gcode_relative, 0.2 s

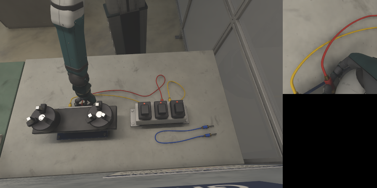R 481 -401 42, 21 -72 -66, 6 68 -73, 1, tips 20 35 105, 19 58 107, 7 45 63. Base. Camera 829 -184 844, -38 11 -92, 31 95 -1

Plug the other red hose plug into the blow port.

G91 G1 X-3.6 Y1.4 Z-0.7 A0.0 B0.0 C0.0 S0.0
